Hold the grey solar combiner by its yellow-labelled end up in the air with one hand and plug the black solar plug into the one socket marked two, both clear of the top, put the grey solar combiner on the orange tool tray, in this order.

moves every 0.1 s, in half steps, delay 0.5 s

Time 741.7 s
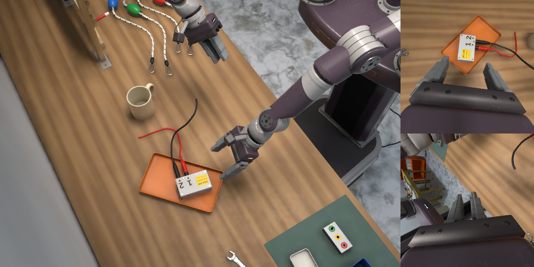C562 R500775451550576459422560517021e522687493 L495811385438576482475502597082e578719414

done
